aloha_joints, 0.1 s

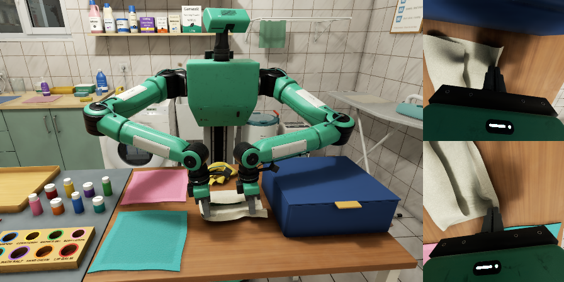R joints 81 33 -98 99 -100 69 -23, 586 -94 847, 6 16 -99, 100 0 6, 1. L joints 74 23 -90 97 -111 91 162, 565 64 835, 6 13 -99, 100 -4 6, 2. Torso joints 626. Base. Camera 1259 -113 1391, -92 5 -39, 6 100 0
[1.286, 0.400, -1.578, 1.688, -1.944, 1.592, 2.835, 0.02, 1.419, 0.580, -1.711, 1.730, -1.737, 1.199, -0.397, 0.01, 0.626, 0.000, 0.000, 0.000]

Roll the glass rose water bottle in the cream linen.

[1.304, 0.417, -1.579, 1.747, -1.964, 1.597, 2.834, 0.03, 1.442, 0.606, -1.706, 1.806, -1.780, 1.206, -0.323, 0.03, 0.626, 0.000, 0.000, 0.000]
